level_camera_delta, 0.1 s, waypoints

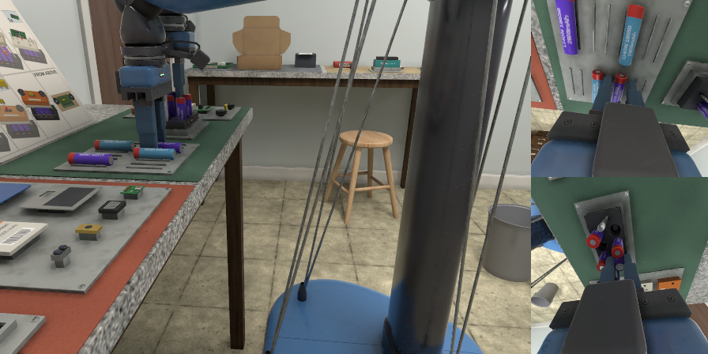R -195 126 850, 0 100 -1, -100 0 9, 17. L -190 175 655, 0 100 0, 11 0 99, 28. Base. Camera 1001, 0 35 94, 100 0 0

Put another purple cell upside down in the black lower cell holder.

R500507499499500500496 L500505500500500500500 B500500500
